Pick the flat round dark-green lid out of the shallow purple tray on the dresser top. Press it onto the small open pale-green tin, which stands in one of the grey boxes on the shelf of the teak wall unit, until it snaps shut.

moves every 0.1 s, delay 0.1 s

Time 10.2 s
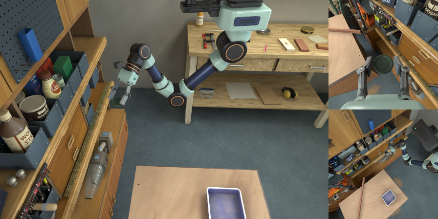C543 R445661445455559433418502557054e512689486

R448479543500510501500
R449479543500510501500
R449479543500510501500
R449478543500511501500
R452479541500510501500
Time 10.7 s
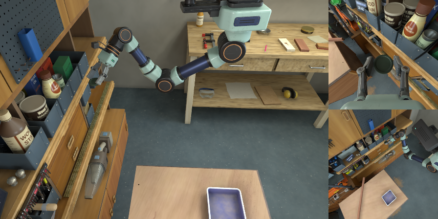C543 R419651468445559442428501570054e500672496

R456481537501509501500
R462484533501508501500
R471488524500506501500
R480492517500505501500
R489495509
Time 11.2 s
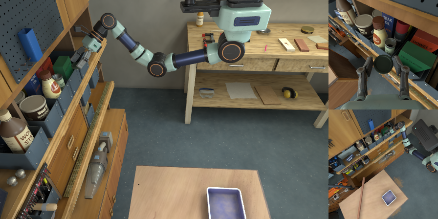C543 R399642484437559449437501578054e493656503

R496498503
hold
hold
R490502493499500502500
R479503485497500504500
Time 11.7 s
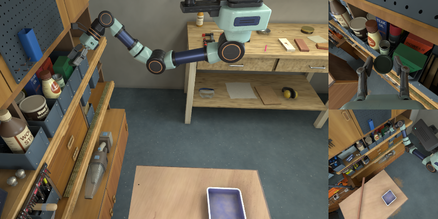C543 R397642486436559451439500579054e493655502

R471504480495500506500
R468506478495501507500
R472509481496501507500
R478512484496501506500
R486513491497500505500
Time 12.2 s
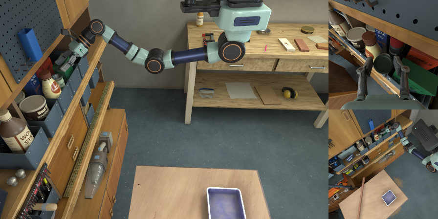C543 R383645476431548447439500579054e491652497

R493513495498500503500
R497511498498500502500
R498509498
R496505497
R494502495501500499500
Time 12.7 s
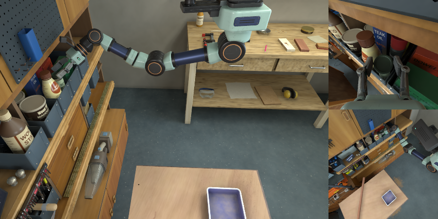C543 R380651473429544445439501579054e491654497

R495501496504500495500
R497503498507501492500
R499504499508500491500
R500504500507500492500
R501503500504500495500
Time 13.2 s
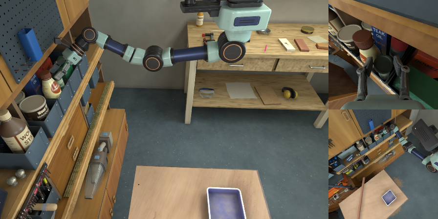C543 R378652472434556449439500579054e488642495

hold
hold
hold
R501506501
R502509501
R502513501
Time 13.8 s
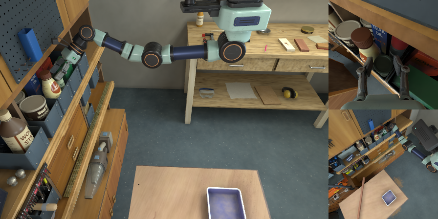C543 R378652472436559451439500579054e488642494

R502515501
R502515501
hold
hold
R501508499
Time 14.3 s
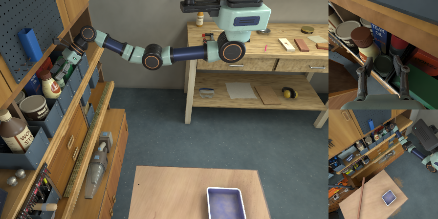C543 R378652473435557450439500579054e489644495

R500502499
R500498499
R500496499
R500495500
hold
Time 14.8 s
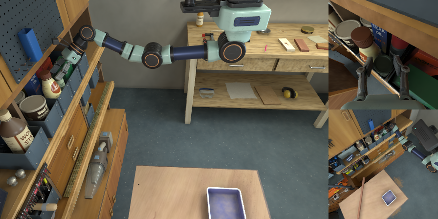C543 R378652472436559451439500579054e488642494

hold
hold
R500502500
R500504500500500500510
R500503500500500500507
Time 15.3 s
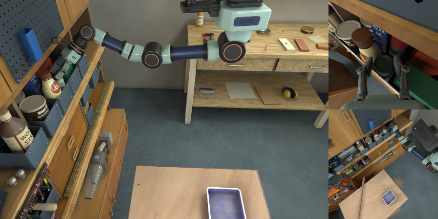C543 R378652472436559451439500579054e488641494

hold
R500501500
R500500500
R503495502
R507490505
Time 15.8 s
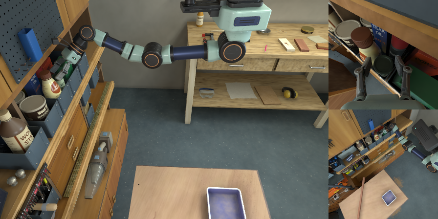C543 R378652472436559451439500579061e488642494

R514486511
R520484516
R527484521
R532485525499500500535
R534488527
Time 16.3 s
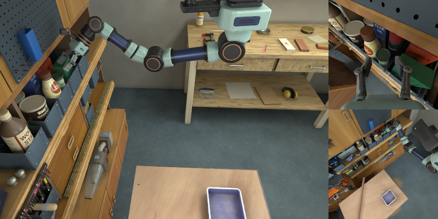C543 R390643481435558451440500580062e491652500

R534490527
R530493523500499499500
R523495518
R513497510
hold
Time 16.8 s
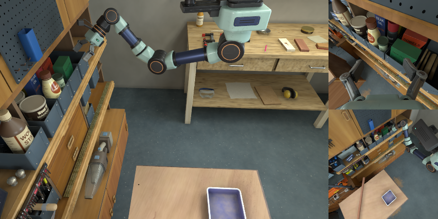C543 R404640492436559451439500580096e495659507

hold
R500500500
hold
hold
hold
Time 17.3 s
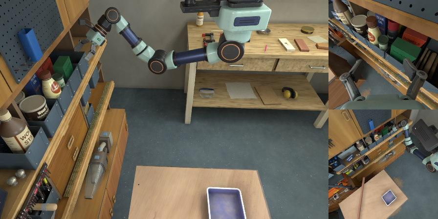C543 R404640492436559451439500579096e495659507

hold
hold
hold
hold
hold
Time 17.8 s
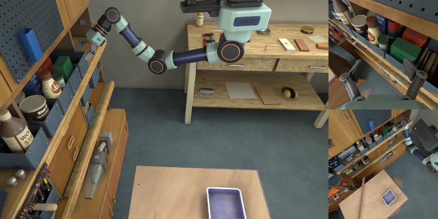C543 R404640492436559451439500579096e495658507

done
